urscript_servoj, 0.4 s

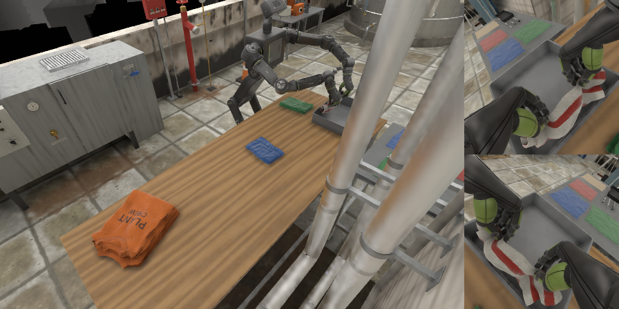R joints 61 5 -48 64 44 -82 34, 590 9 135, -31 16 -94, 94 20 -28, 1, tips 18 42 123, 23 59 126, 5 58 126, -13 50 121, -28 52 109. L joints 83 31 -92 68 91 -59 23, 595 135 139, -33 -13 -94, -91 31 27, 0, tips 17 -43 123, 24 -58 126, 4 -57 126, -12 -51 122, -28 -52 109. Torso joints 460. Base. Camera 1132 -1570 1113, -50 53 -68, 74 67 -4
servoj([1.0702, 0.0942, -0.8453, 1.1130, 0.7757, -1.4353, 0.5980]) # right
rq_move(252) # right
set_thumb([0.018, 0.042, 0.123]) # right
set_index([0.023, 0.059, 0.126]) # right
set_middle([0.005, 0.058, 0.126]) # right
set_ring([-0.013, 0.050, 0.121]) # right
set_little([-0.028, 0.052, 0.109]) # right
servoj([1.4547, 0.5465, -1.5985, 1.1921, 1.5806, -1.0296, 0.4004]) # left
rq_move(255) # left
set_thumb([0.017, -0.043, 0.123]) # left
set_index([0.024, -0.058, 0.126]) # left
set_middle([0.004, -0.057, 0.126]) # left
set_ring([-0.012, -0.051, 0.122]) # left
set_little([-0.028, -0.052, 0.109]) # left
set_torso([0.460])
set_base([0.000, 0.000, 0.0000])

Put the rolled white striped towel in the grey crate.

servoj([1.0266, 0.0878, -0.8566, 1.0747, 0.7519, -1.3677, 0.5774]) # right
rq_move(255) # right
set_thumb([0.019, 0.069, 0.110]) # right
set_index([0.020, 0.039, 0.118]) # right
set_middle([0.005, 0.047, 0.121]) # right
servoj([1.3975, 0.5301, -1.6003, 1.1587, 1.5547, -0.9798, 0.3840]) # left
set_thumb([0.019, -0.068, 0.110]) # left
set_index([0.020, -0.040, 0.118]) # left
set_middle([0.005, -0.047, 0.121]) # left
set_ring([-0.012, -0.050, 0.122]) # left
set_base([0.000, 0.000, 0.0002])
